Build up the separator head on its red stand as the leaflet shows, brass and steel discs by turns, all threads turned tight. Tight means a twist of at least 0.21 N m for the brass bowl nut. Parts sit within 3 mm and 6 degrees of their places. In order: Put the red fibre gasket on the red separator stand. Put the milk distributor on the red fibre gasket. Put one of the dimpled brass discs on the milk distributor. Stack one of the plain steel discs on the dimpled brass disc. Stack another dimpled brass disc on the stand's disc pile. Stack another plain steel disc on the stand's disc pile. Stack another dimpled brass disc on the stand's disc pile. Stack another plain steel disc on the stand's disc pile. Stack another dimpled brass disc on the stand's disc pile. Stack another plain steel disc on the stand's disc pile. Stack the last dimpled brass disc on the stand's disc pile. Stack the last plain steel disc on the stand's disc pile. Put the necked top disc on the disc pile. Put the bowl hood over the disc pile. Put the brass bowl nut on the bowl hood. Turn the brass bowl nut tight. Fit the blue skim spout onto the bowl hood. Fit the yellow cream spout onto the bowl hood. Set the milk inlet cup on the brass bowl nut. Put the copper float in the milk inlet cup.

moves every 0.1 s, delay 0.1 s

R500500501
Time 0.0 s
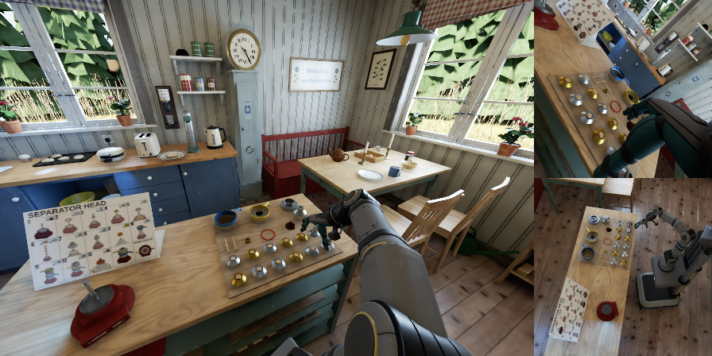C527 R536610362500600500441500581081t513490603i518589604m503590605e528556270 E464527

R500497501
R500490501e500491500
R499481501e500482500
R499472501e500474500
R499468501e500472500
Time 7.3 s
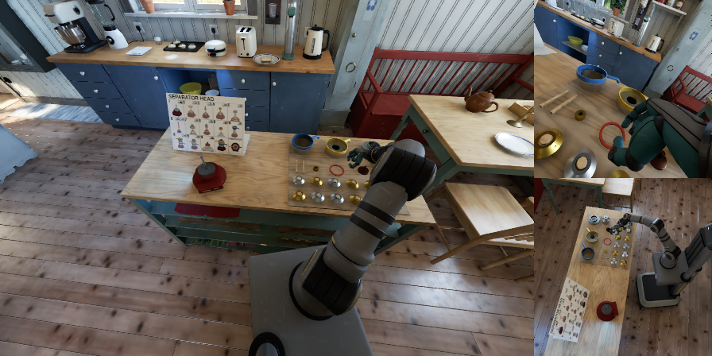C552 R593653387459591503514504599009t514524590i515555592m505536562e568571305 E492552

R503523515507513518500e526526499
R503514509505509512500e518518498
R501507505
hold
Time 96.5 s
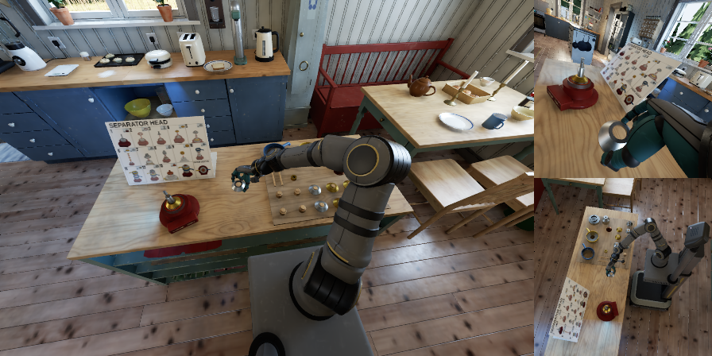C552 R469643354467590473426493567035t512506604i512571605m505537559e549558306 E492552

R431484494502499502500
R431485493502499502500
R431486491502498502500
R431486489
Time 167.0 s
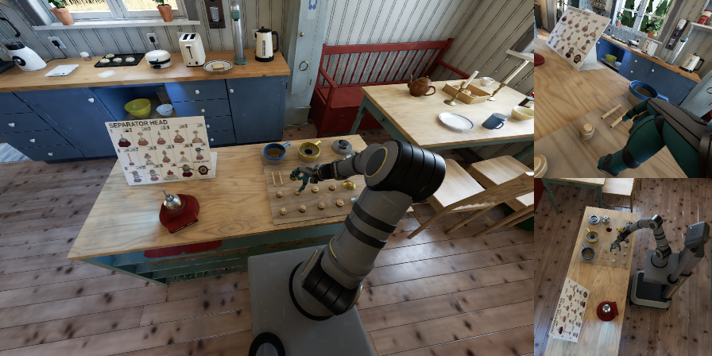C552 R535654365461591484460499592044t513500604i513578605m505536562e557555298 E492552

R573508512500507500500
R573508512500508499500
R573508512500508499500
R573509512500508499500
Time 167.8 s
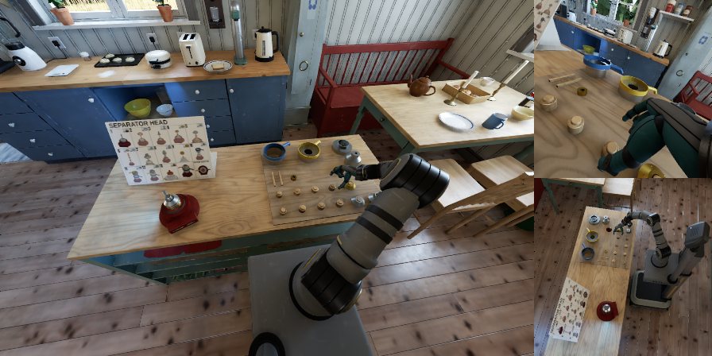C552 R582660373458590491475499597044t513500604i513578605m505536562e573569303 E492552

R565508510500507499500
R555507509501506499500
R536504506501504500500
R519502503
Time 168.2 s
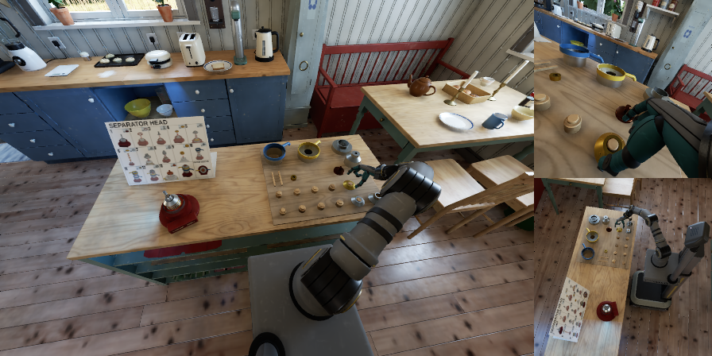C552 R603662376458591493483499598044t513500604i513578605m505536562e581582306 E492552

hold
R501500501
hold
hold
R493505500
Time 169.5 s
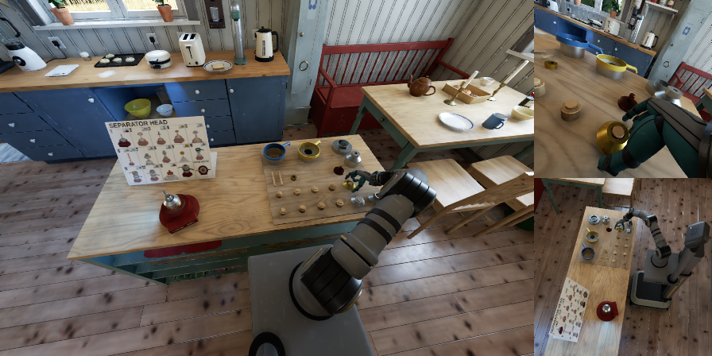C552 R601672376458591495484498599044t513500604i513578605m505536562e583587306 E492552

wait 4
R499500500
hold
hold
R499499500
hold
hold
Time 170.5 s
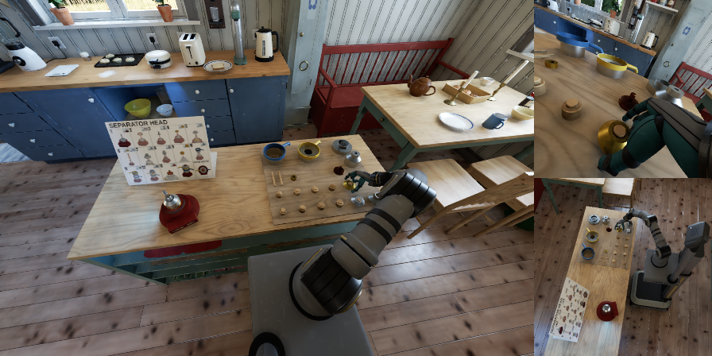C552 R601672376459591495484498599044t513500604i513578605m505536562e583587307 E492552

hold
R500500500t500506500i500494500
hold
Rt500506500i500494500
Rt500505500i500495500
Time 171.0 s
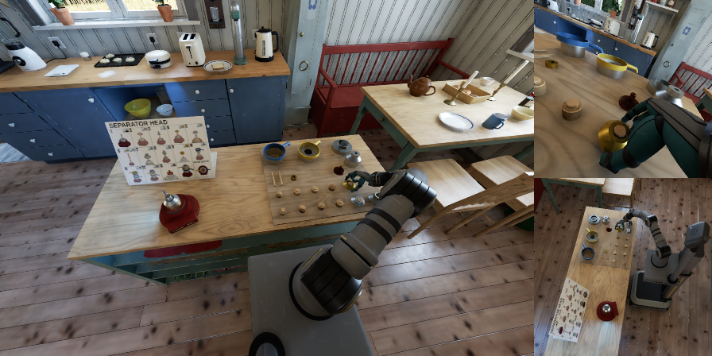C552 R601672376459591495484498599038t513504604i513574605m505536562e583587306 E492552

Ri500494500
Rt500502500i500497500
Rm500500499
Rm500500498
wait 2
R499491500
R499483500
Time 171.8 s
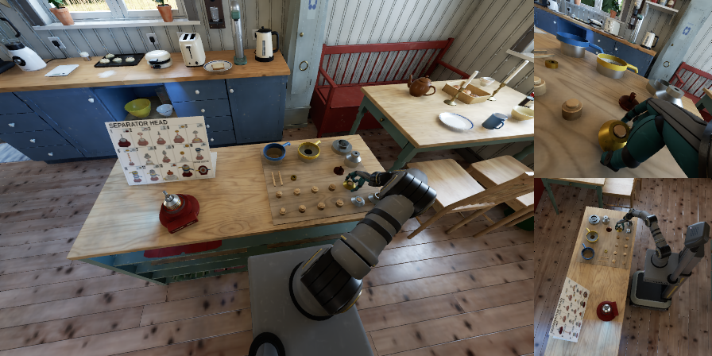C552 R601672376459591495484498599035t513506604i513571605m505536560e583587306 E492552

R494478500
R487479498500499500500
R472481496500497501500
R457482493500495501500
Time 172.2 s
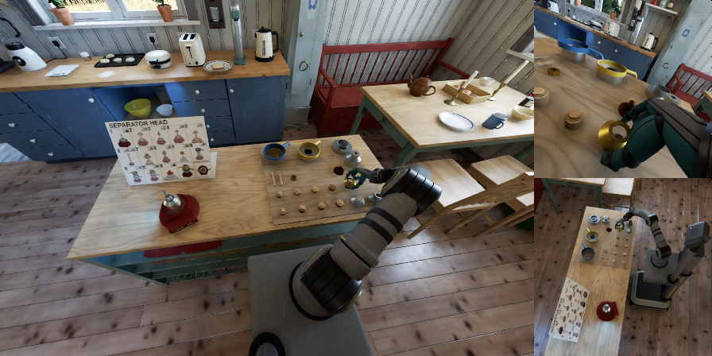C552 R599666376459591495484498599035t513506604i513571605m505536560e581582305 E492552

R444481491501493501500
R436481490501493501500e474462492
R432482489501492501500
R430483489501492501500
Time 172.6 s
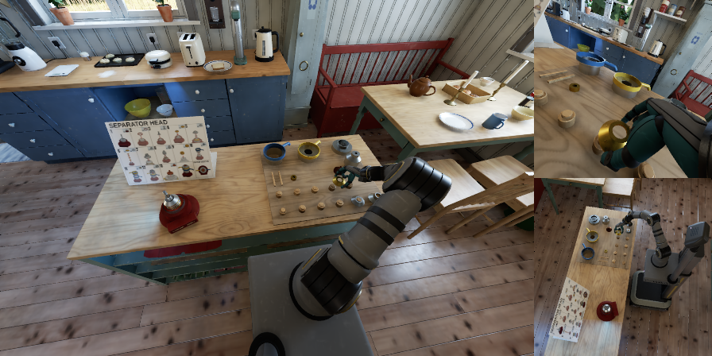C552 R581660373458591493477497597035t513506604i513571605m505536560e576571303 E492552

R430484489501492501500
R431484489501493501500
R431485489501492501500
R430485489501492501500
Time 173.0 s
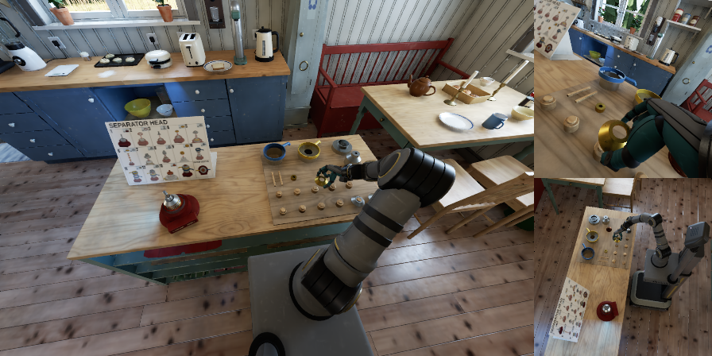C552 R559655369458590491469495595035t513506604i513571605m505536560e567561299 E492552

R430485489500492501500
R430485489500493501500
R430486489501492501500
R430487489501492501500
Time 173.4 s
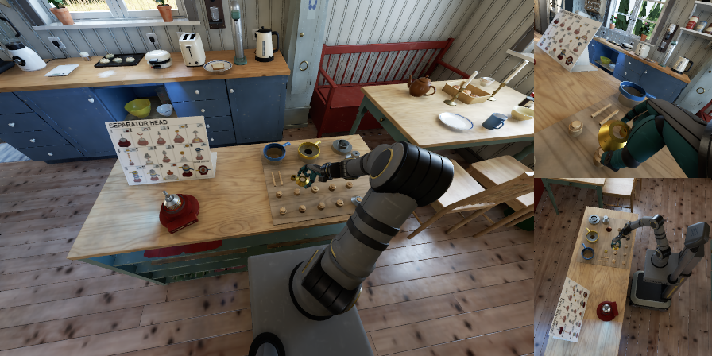C552 R536650365459590488462495592035t513506604i513571605m505536560e558554296 E492552

R431487489501492501500
R431487489501493501500
R431487489501493502500
R430487488501493502500
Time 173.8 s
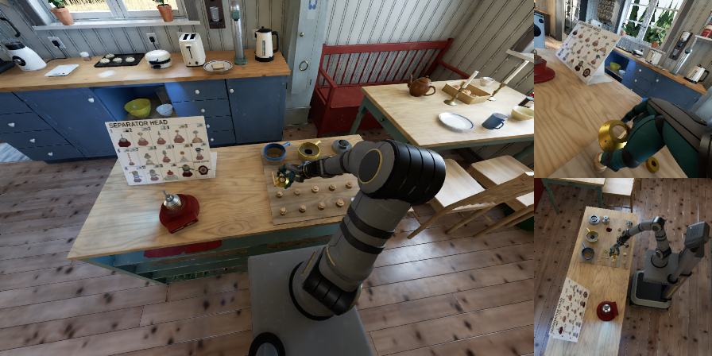C552 R514646362459590486454493588035t513506604i513571605m505536560e551550293 E492552

R430488488501492501500
R430488489501492501500
R430488489501492501500
R430488489502493501500
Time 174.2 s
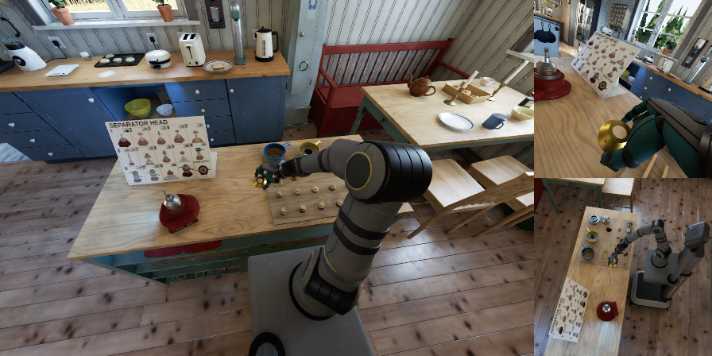C552 R491642358460590483447492584035t513506604i513571605m505536560e544549292 E492552

R430488489502493501500
R430489489501493501500
R430489489501492502500
R430489489501492502500
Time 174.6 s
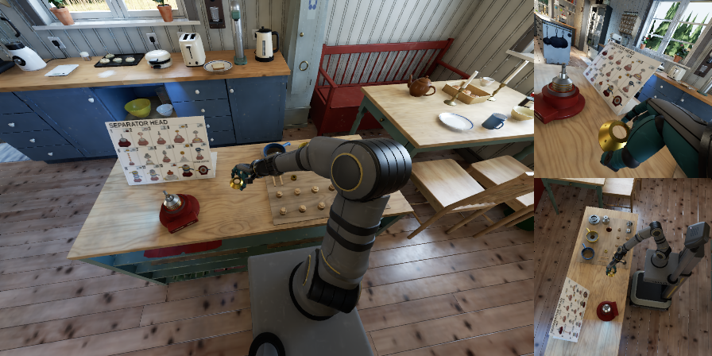C552 R468639354460590481440490579035t513506604i513571605m505536560e539549294 E492552

R430490489502493502500
R430490489502493501500
R430491489502493501500
R430491489501493501500
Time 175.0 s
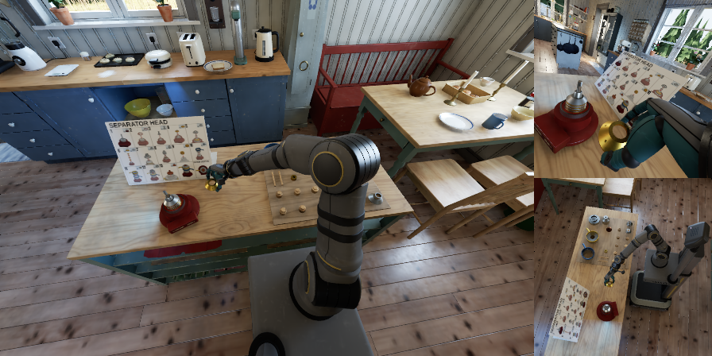C552 R446636350461590479434488574035t513506604i513571605m505536560e533552300 E492552

R430492489501493501500
R430493489501493501500
R431496489502493501500
R434498490502493501500
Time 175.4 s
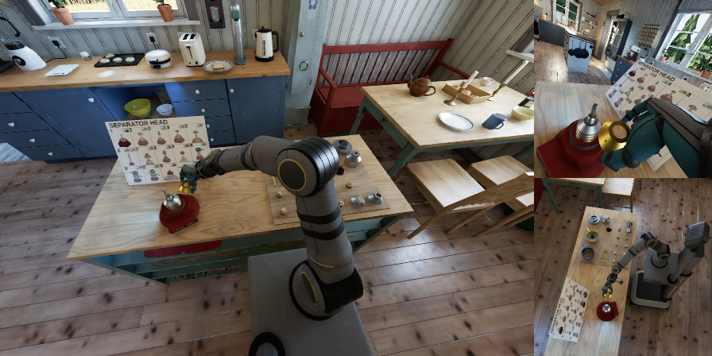C552 R423634346462590477428487568035t513506604i513571605m505536560e519556302 E492552

R445503491502494501500
R459507494501496501500
R476515497501498501500
R489522499
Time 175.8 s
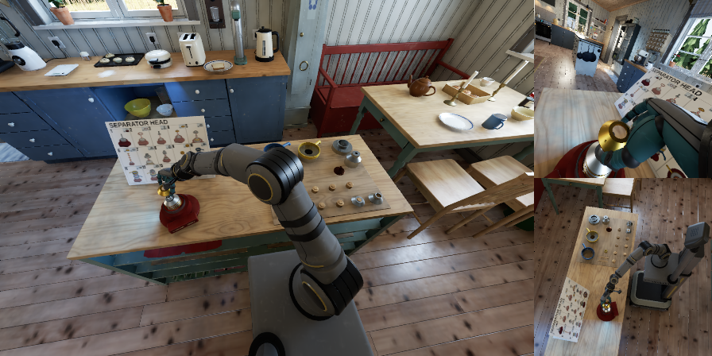C552 R406635343463590476424486563035t513506604i513571605m505536560e505563302 E492552

R497529500
R500531501
R501524501
hold
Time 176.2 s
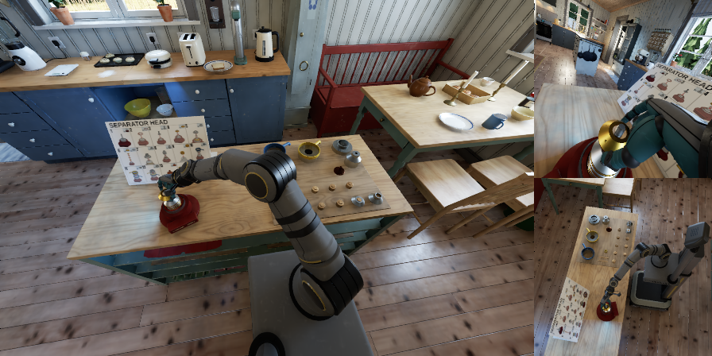C552 R403644342463590476423485562035t513506604i513571605m505536560e503568306 E492552

hold
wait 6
R502499501
hold
hold
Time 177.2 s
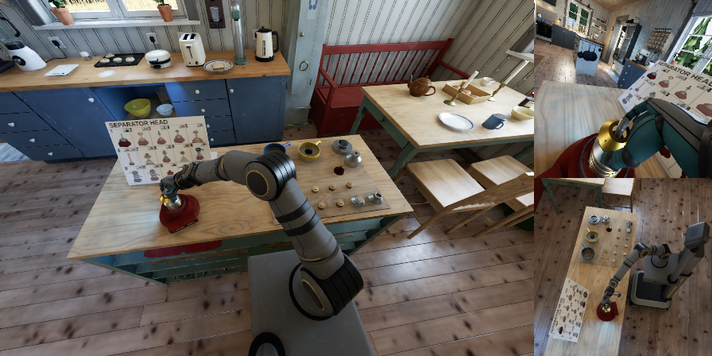C552 R404646343463590476423485563035t513506604i513571605m505536560e503570308 E492552

hold
R503500499
R504501498
R504502498
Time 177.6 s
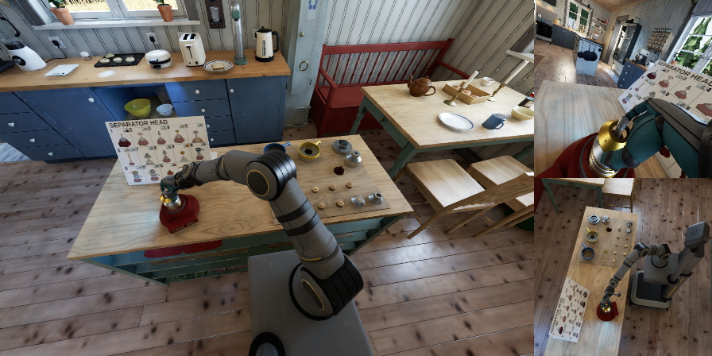C552 R404646343463590476423485563035t513506604i513571605m505536560e503570308 E492552

hold
R502502499
R501502500
R501502501
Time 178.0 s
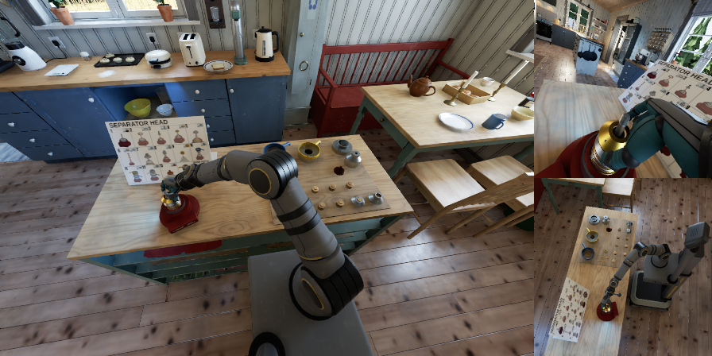C552 R405647342463590476423485563035t513506604i513571605m505536560e504570309 E492552

R500502502
R500502501
R500503501499500499500
R500505500496500496500
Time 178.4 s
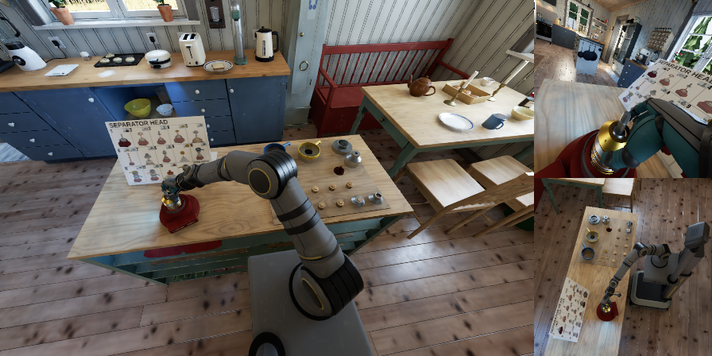C552 R404648342463590476423485563035t513506604i513571605m505536560e504571309 E492552

R501507501493500492500
R500507500493500491500
R501506500494500492500
R501504500
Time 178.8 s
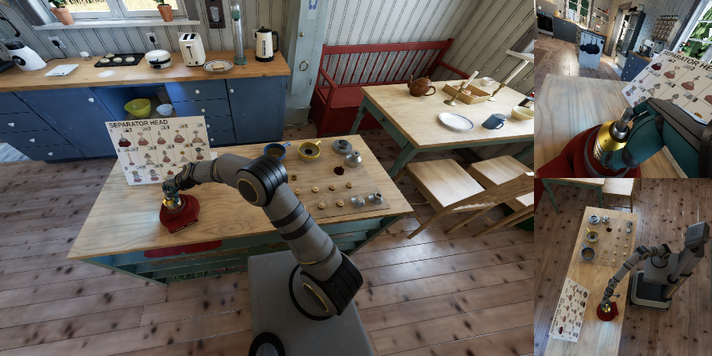C552 R404650342470590470423495563035t513506604i513571605m505536560e499571305 E492552

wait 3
Ri500498500m500500499
Rt500501500i500499500
Rt500499500i500501500m500500501
Rt500498500i500501500m500500501
Rt500498500i500502500
Rt500497500i500503500
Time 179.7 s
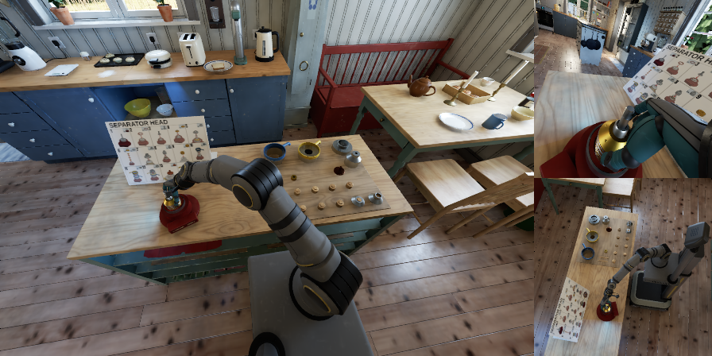C552 R404651342472591468422499563038t513504604i513573605m505536560e496572304 E492552

Rt500495500i500506500
Rt500496500m500500501
Ri500502500
Rm500500502
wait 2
R501498500t500501500
R501492501
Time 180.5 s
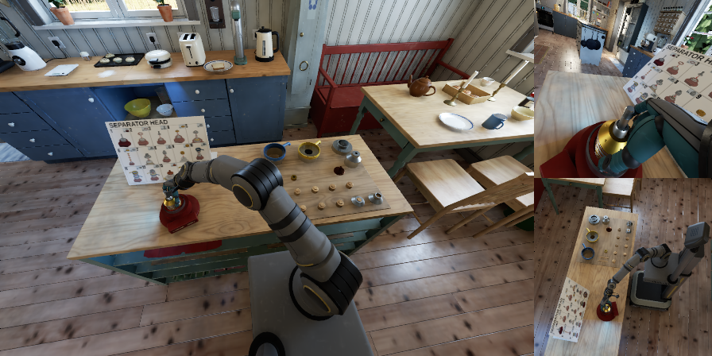C552 R405651342472591468423499563045t513500604i513578605m505536562e496572304 E492552

R503486501
R510483503500501500500
R521485505500502500500
R537488509499504500500
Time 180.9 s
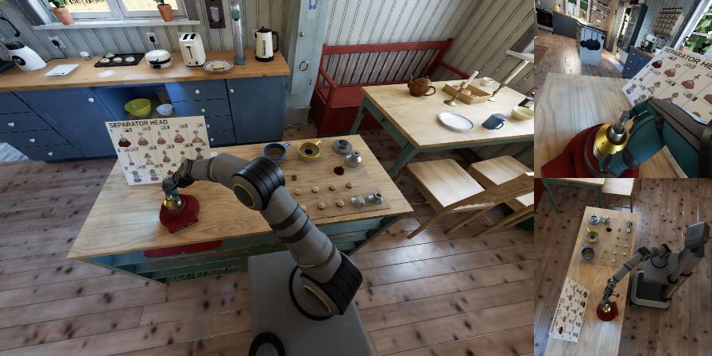C552 R405648342472591468423498563044t513501604i513578605m505536562e497571303 E492552

R551492513499505500500e531475501
R562495515499506500500
R567498516500507500500
R570500516500507500500
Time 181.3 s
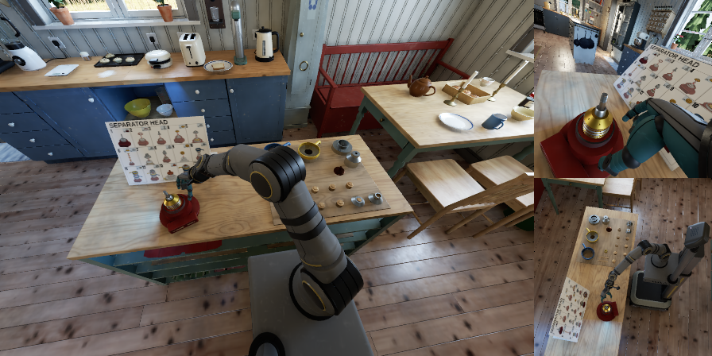C552 R421645347470590470427499568044t513501604i513578605m505536562e506563303 E492552

R571501515500507499500
R572503514500507499500
R571504513500507499500
R572505512500507500500
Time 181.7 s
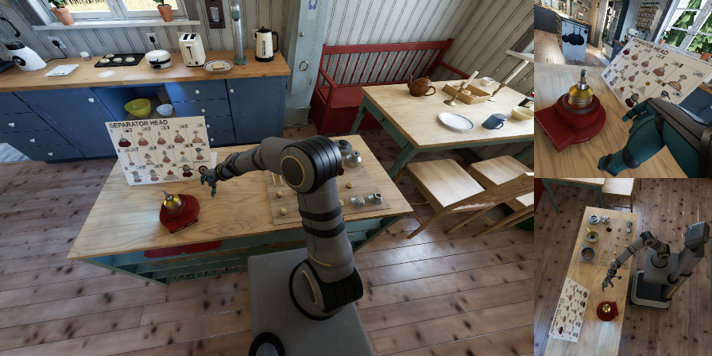C553 R443650352468591473433498574044t513501604i513578605m505536562e519561304 E492552

R572505512499507500500
R572505510499506500500e527490489
R571505509499507500500
R571505508500507500500
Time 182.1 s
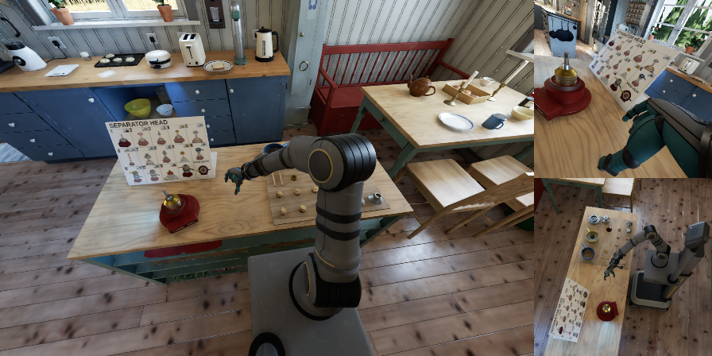C553 R466651356466591475438499579044t513501604i513578605m505536562e531557302 E492552

R571506508500507500500
R572507508500507500500
R571507507499507500500
R571507506499507499500
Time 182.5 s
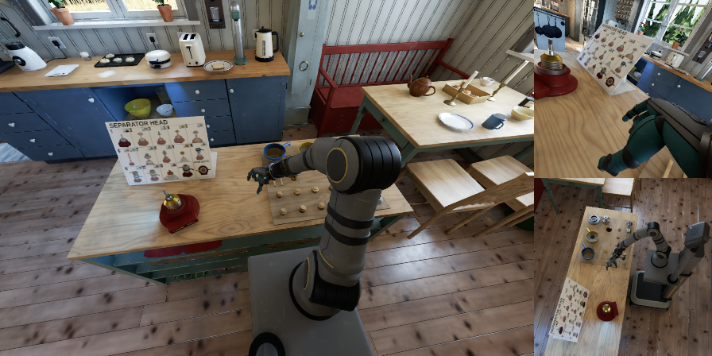C553 R488653359464591478445498584044t513501604i513578605m505536562e538555299 E492552

R571507504499507499500
R571507503500507499500
R572507503500507500500
R572508502500507500500
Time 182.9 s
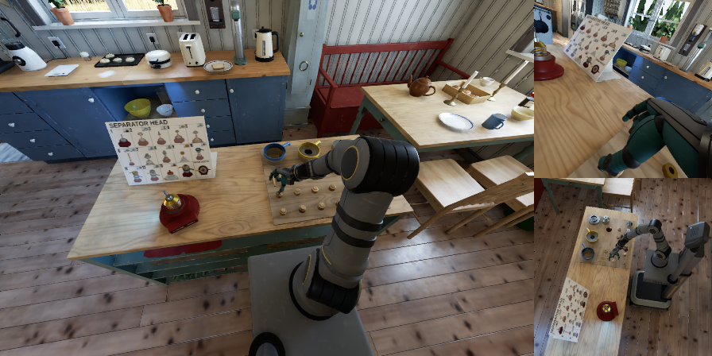C553 R511656360462591481452499588044t513501604i513578605m505536562e544555297 E492552

R572508502500507500500
R571508500500507500500
R571508500500507500500
R571508498500507500500
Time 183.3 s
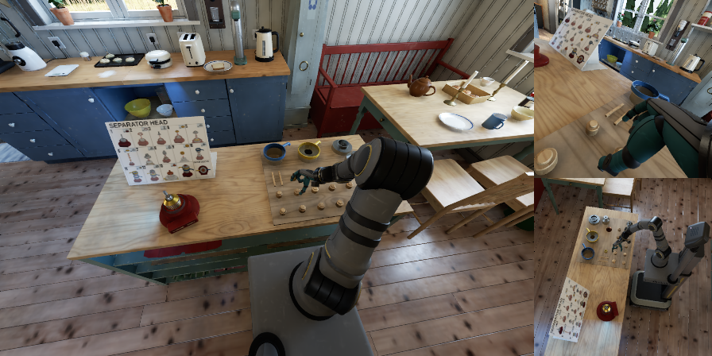C553 R531658361461591484458498591044t513501604i513578605m505536562e551557298 E492552

R571509498499507499500
R571508497499507499500
R571508496500507499500
R571508495500507500500
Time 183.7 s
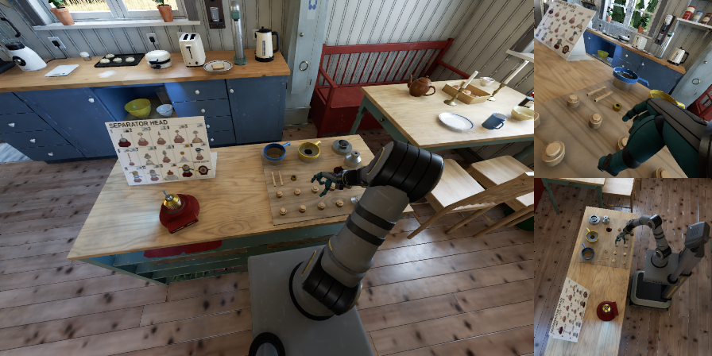C553 R554660361460591486465499594044t513501604i513578605m505536562e558561300 E492552

R571509494500507500500
R571509493500508500500
R571509492500508500500
R570508492500508499500
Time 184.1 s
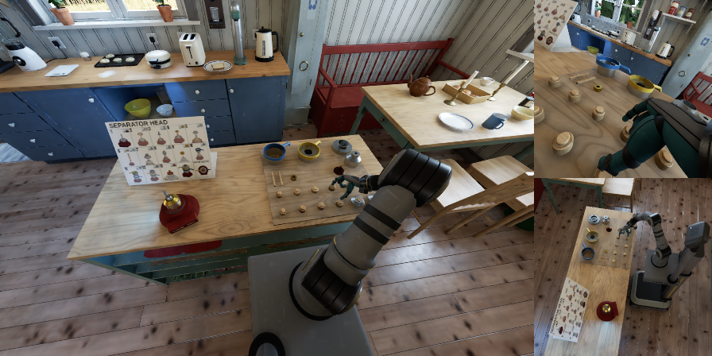C553 R580664359458590490474499597044t513501604i513578605m505536562e567567301 E492552

R569508491500507499500
R562508492500506499500
R553507492500505500500
R535505495500504500500
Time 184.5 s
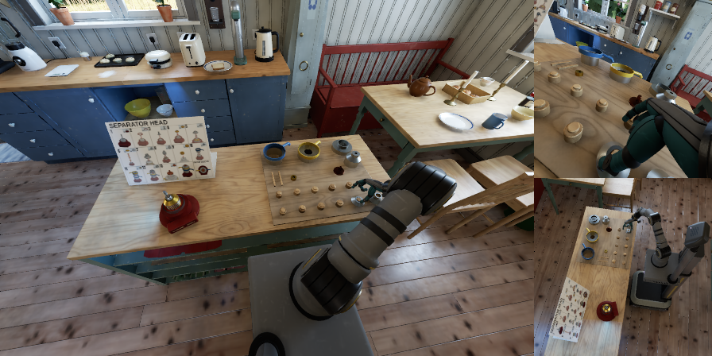C553 R602666356458590493481499598044t513501604i513578605m505536562e577575301 E492552

R518502497
hold
hold
hold
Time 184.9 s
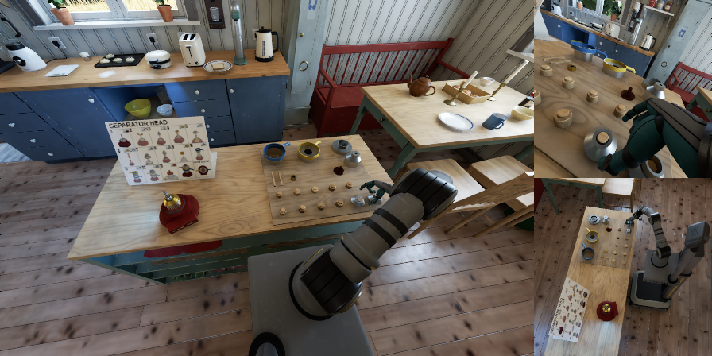C553 R608667355458590494484499599044t513501604i513578605m505536562e580580301 E492552

hold
hold
R499500500
R498500500
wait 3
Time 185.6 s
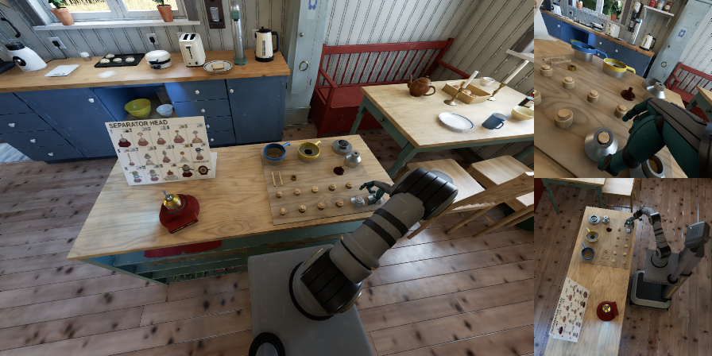C553 R608667355458591494484499599044t513501604i513578605m505536562e580580301 E492552

hold
R494505499
R489510498
R486514498
R488517498
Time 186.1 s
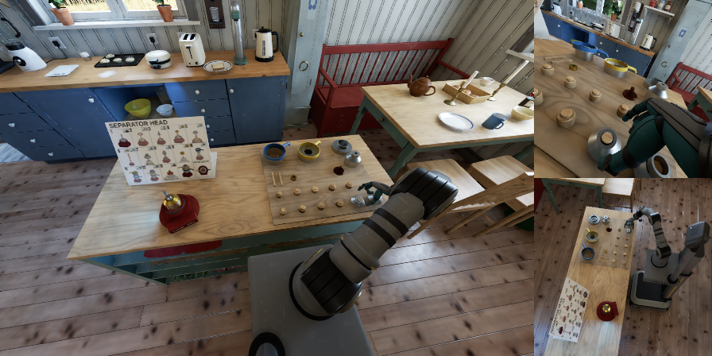C553 R607668355458591494484499599044t513501604i513578605m505536562e580580301 E492552

R492519499
R496519499500500499500
R498514500
hold
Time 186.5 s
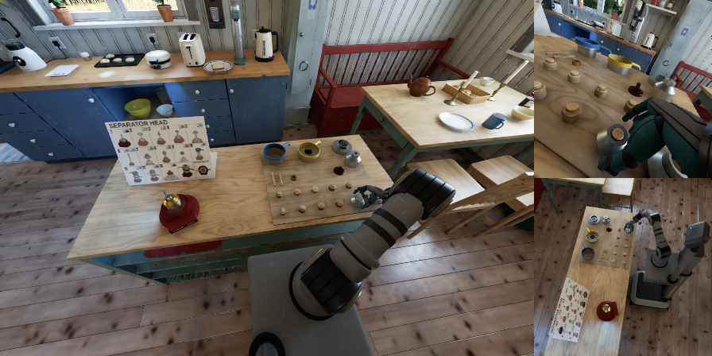C553 R603675354458591494484499599044t513501604i513578605m505536562e581581301 E492552

hold
hold
R500500500
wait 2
Rt500504500i500497500
Rt500506500i500495500
Rt500506500i500495500
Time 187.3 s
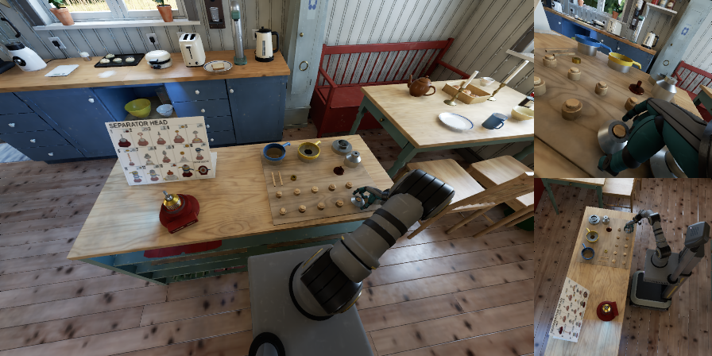C553 R604676354459591494484499599043t513501604i513577605m505536562e581582302 E492552

Rt500505500i500495500
Rt500505500i500495500
Rt500500501i500498500
Rt500501500i500497500m500500499
Rt500503500m500500498
hold
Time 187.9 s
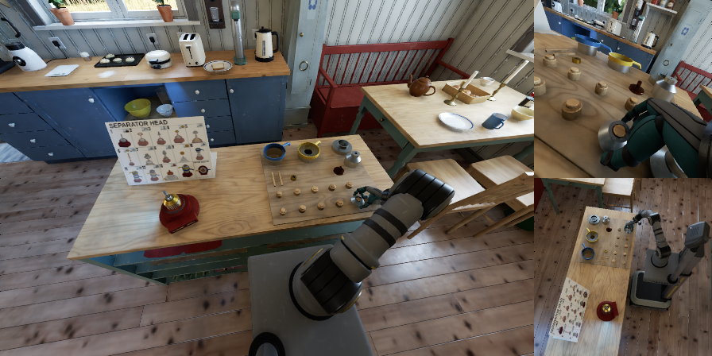C553 R603676354459591494484499599035t513506604i512572605m505536562e581582302 E492552

Rm500500498
hold
Ri501497500
hold
R500495501
R500487501
